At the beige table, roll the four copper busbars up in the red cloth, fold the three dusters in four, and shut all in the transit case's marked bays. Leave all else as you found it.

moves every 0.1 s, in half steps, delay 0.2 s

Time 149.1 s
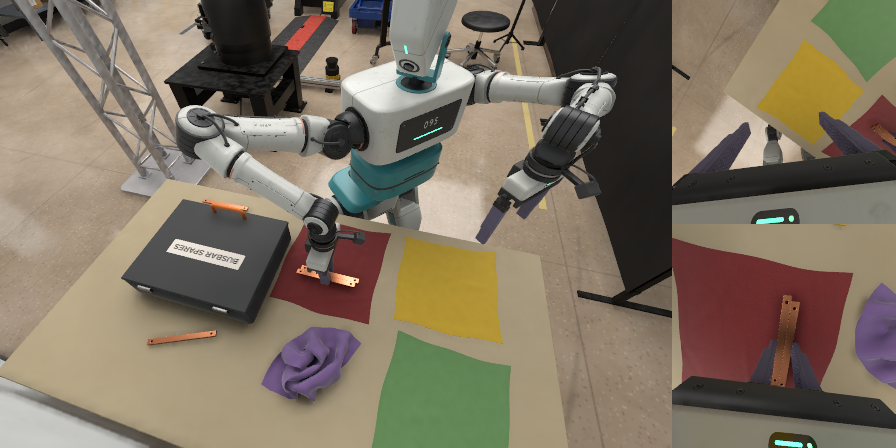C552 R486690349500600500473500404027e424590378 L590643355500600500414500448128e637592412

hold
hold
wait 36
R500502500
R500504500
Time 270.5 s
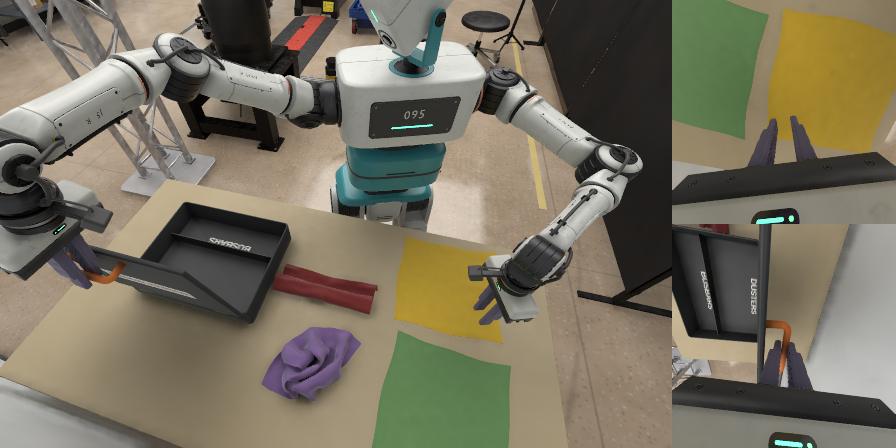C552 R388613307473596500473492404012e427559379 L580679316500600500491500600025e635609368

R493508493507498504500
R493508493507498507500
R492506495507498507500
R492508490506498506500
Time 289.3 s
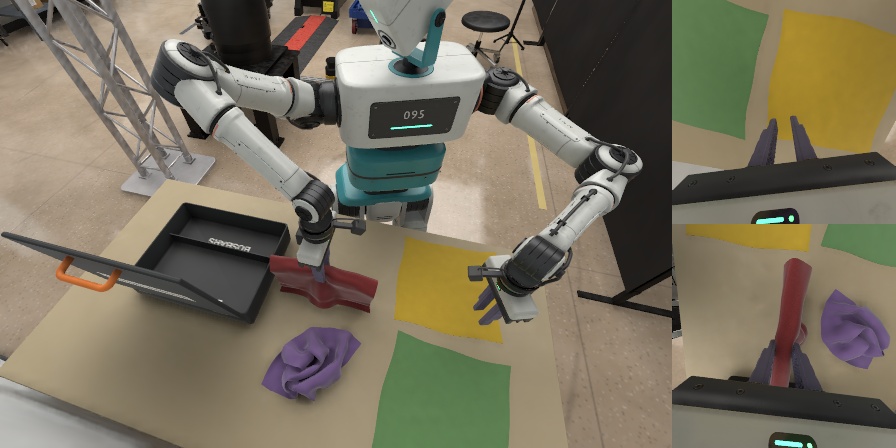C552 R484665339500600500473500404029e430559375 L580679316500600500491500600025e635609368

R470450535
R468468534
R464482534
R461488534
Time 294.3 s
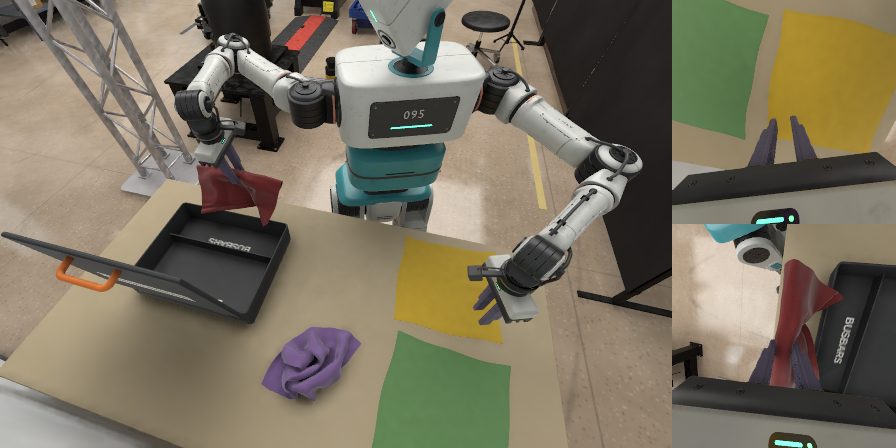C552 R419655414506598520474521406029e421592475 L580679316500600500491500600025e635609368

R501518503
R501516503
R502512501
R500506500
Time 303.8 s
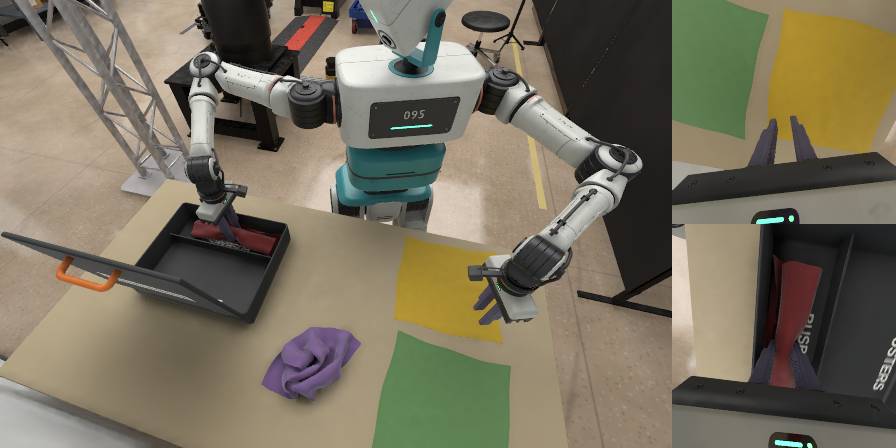C552 R412690386500600500473500404029e406598456 L580679316500600500491500600025e635609368

hold
hold
hold
hold
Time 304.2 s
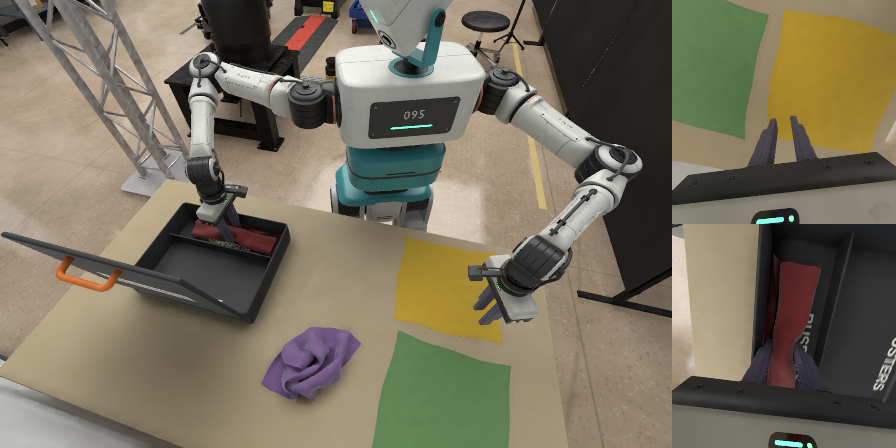C552 R412690385500600500473500404040e406598456 L580679316500600500491500600025e635609368

R500494500
R498486499500500500503
R498476499
R499466497
R501452496
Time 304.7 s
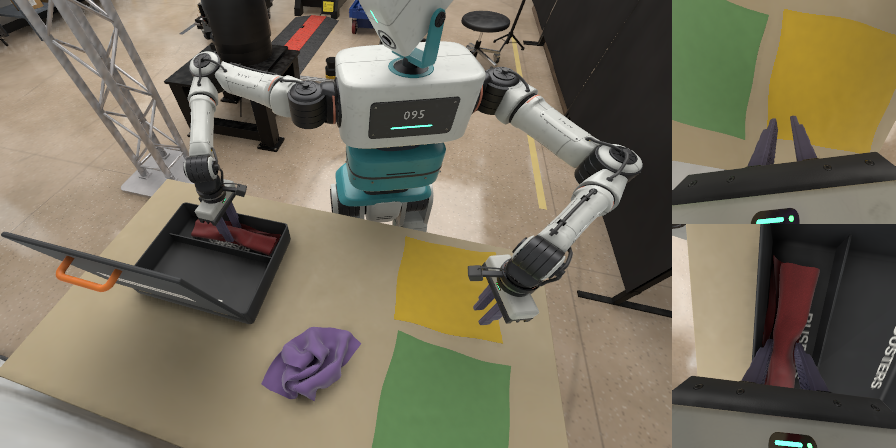C552 R411688385500600500473500404040e407598457 L580679316500600500491500600025e635609368

R502442494502498501500e502502501
R504438493e500504500
R508438491500500500496e499500497
R512448489e496500495
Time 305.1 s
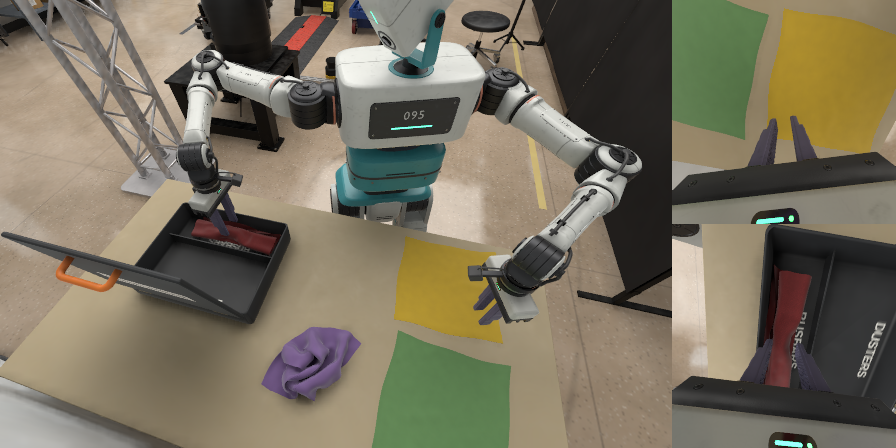C552 R412677384500600500474500404043e407597458 L580679316500600500491500600025e635609368

R517462485
R526472479
R535478475
R546480470
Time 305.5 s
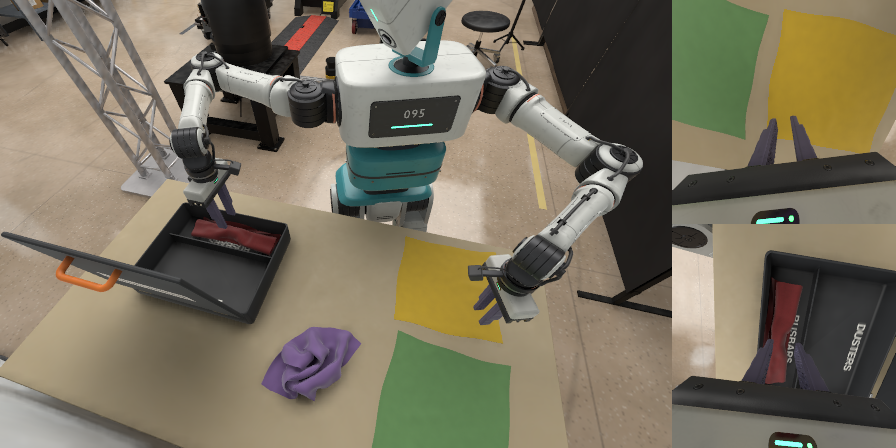C552 R415666381500600500473500404039e407597457 L580679316500600500491500600025e635609368

R553484470
R550490471
R544496474500500500497
R531498482
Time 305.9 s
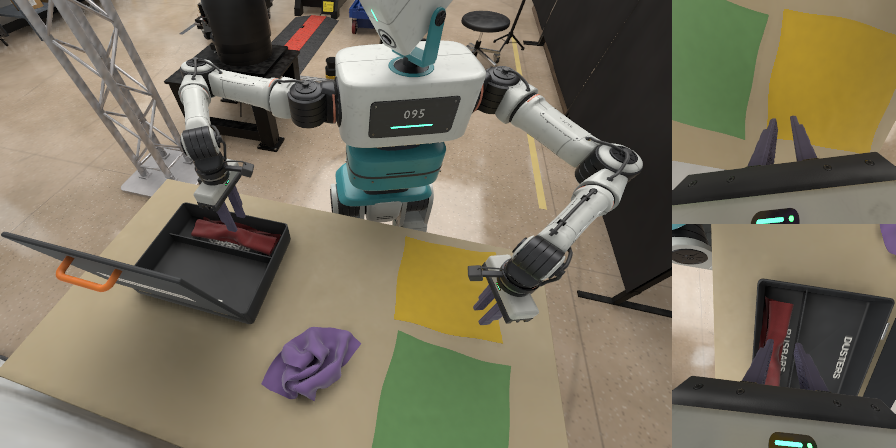C552 R424662376500600500473500404039e403597448 L580679316500600500491500600025e635609368

R519500489
R509500494
hold
hold
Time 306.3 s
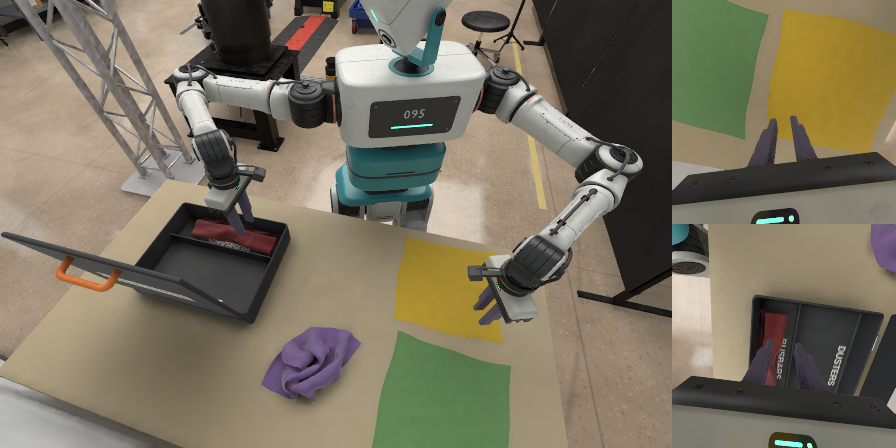C552 R431662371499600500473500404037e400597439 L580679316500600500491500600025e635609368

hold
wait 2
R508500498e498508496 L502500501
R519500493 L504500501
R535502487 L506500502500502500500
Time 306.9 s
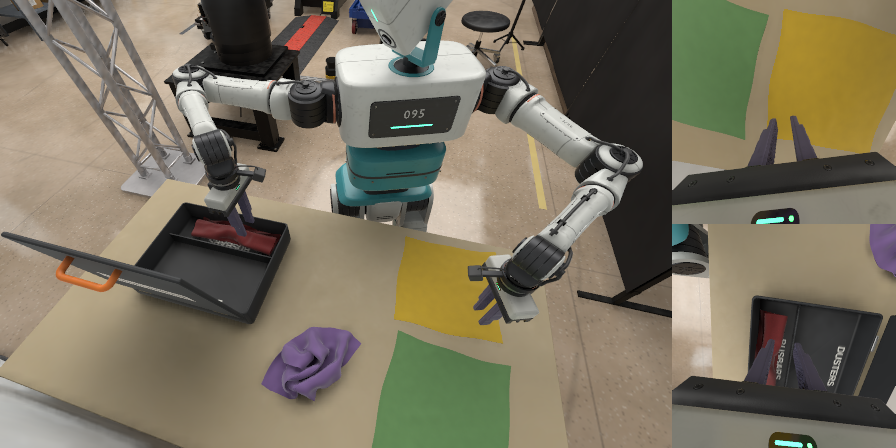C552 R431661371500600500473500404036e400597439 L580679316500600500491500600025e635609368

R551504483 L508500503500504500500
R568506480 L511502505500504500500
R581506474501500498497 L514502507500504500503
R587508473 L516500508500504500500
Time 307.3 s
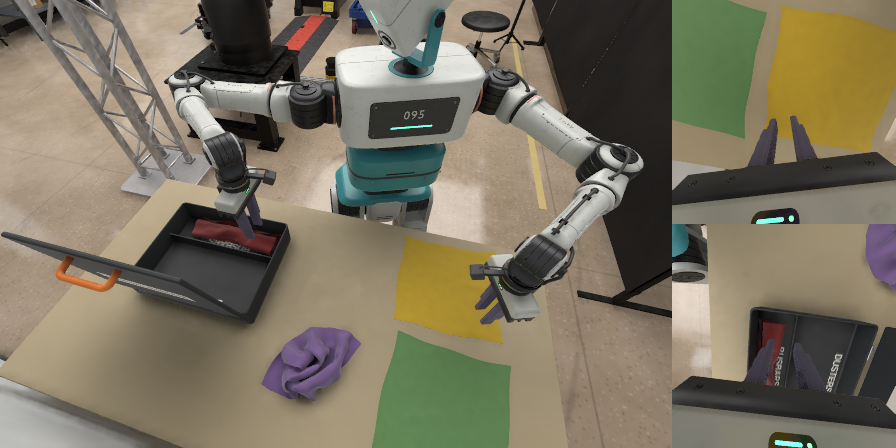C552 R437662369500600500473500404036e399599432 L581679316500600500492500600025e636609368

R591510474 L513500509500506500500
R591512474498500499500 L513502509500506500500
R590512475 L514502512500506500500
R590512475e540512392 L513502513501506498500
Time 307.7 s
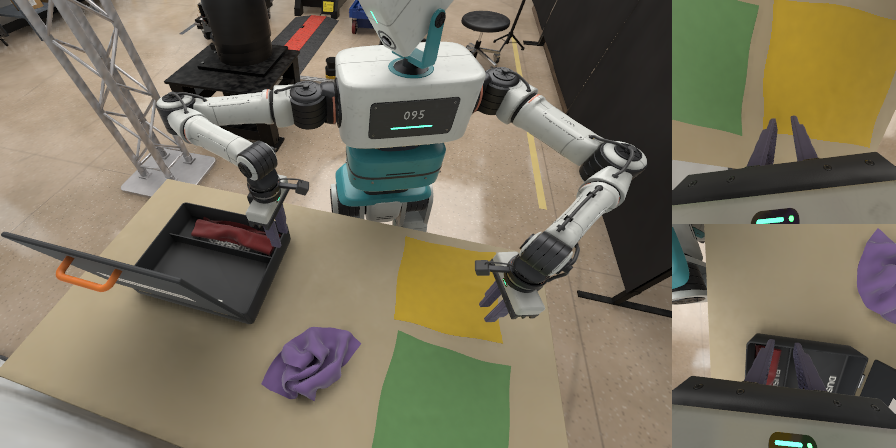C552 R457664363500600501473501404033e399601409 L585679318500600500496500600028e639609370

R590514475e549512396 L513502513503506499500
R590514475e557512401 L513504513502506501500
R589516477 L512504515500506500500
R592516479 L513502516500508500500
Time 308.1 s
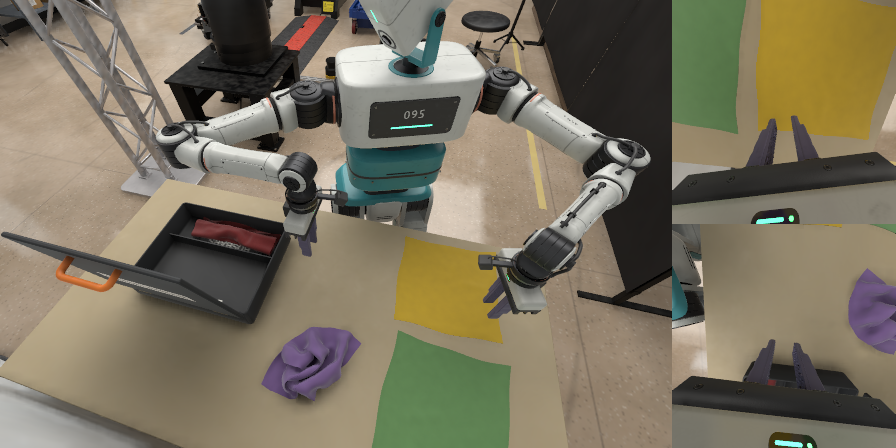C552 R478667357499600501473500404033e408605383 L588680321500600500501500600028e642609372

R596516481498498499500 L512504518500508500500
R598518485 L512506518500508500500
R598520490499498497497 L511506519500508500503
R598522493499496497500 L511506519500508500500
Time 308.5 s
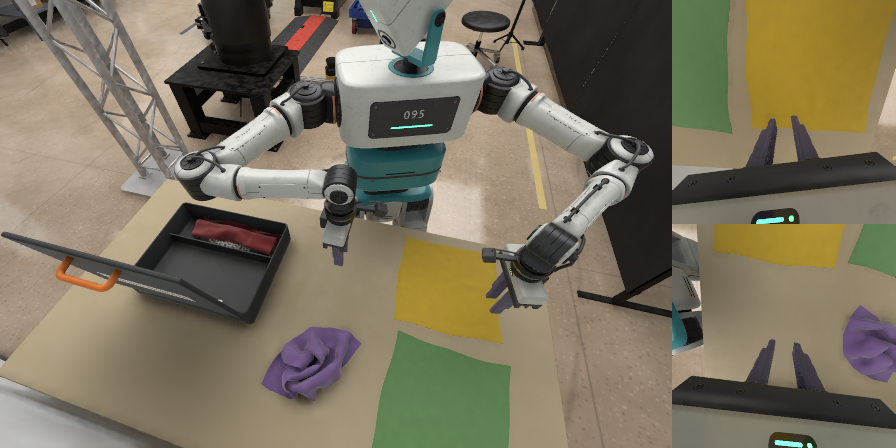C552 R498670352499600500474500404033e425609363 L591680324500600500507500600028e646609375

R595524493e593512456 L510508521500508500500
R591528495e590514465 L511510524500510500500
R588530498498498499500e584514474 L511512524500510500500
R578534501 L510514525502508501500
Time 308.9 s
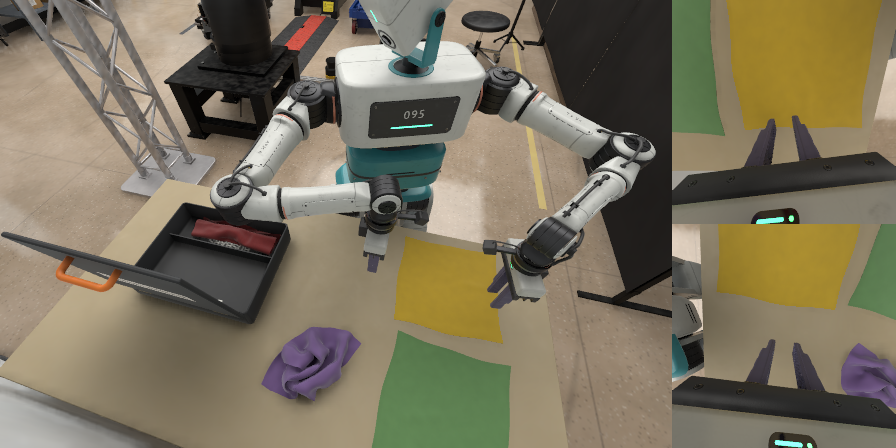C552 R520675350499600501475500403033e445612351 L593682329500600500513500599031e649610379

R568536502 L508516524502508501500
R554542505 L506522523500508500500
R540542505 L504526519500506500500
R524532504 L503524514501504498500
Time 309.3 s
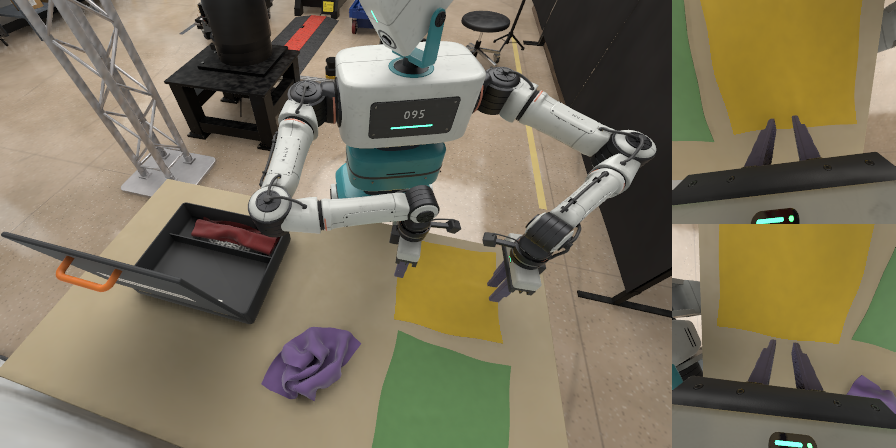C552 R538683350499600500476500403030e463616346 L595685334500600500520500598031e653611382

R512522503 L503516509
R504510501 L501506506500502500500
R502502501
hold
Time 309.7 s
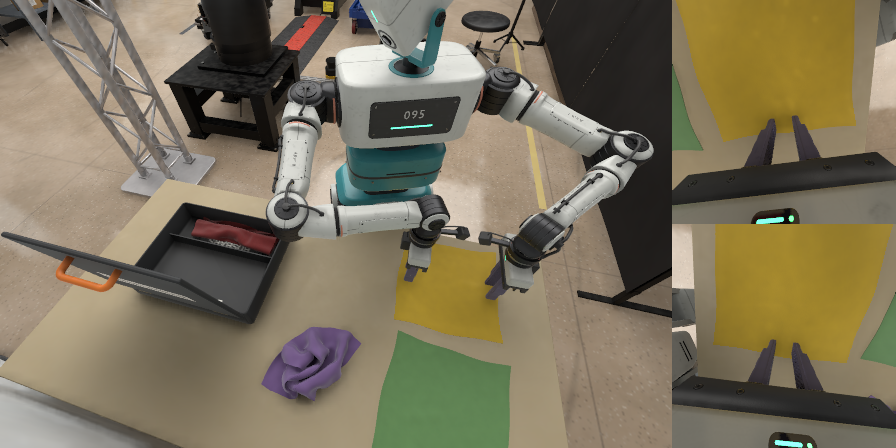C552 R544690350499600500476500403030e469620346 L596690337500600500523500597031e654613384

R500500500
hold
R500506500 L498506499
R500512500 L498512499
R500514500 L500514500
